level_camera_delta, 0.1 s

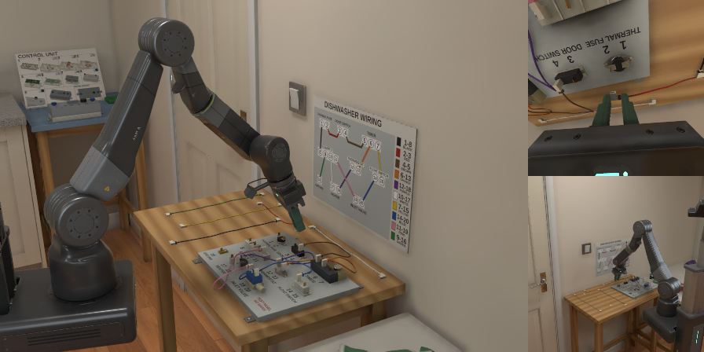R 82 661 1465, 32 94 11, -31 0 95, 17. Base. Camera 723, 0 34 94, 100 1 0

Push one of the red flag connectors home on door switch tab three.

R460485502500516500483 B500500500
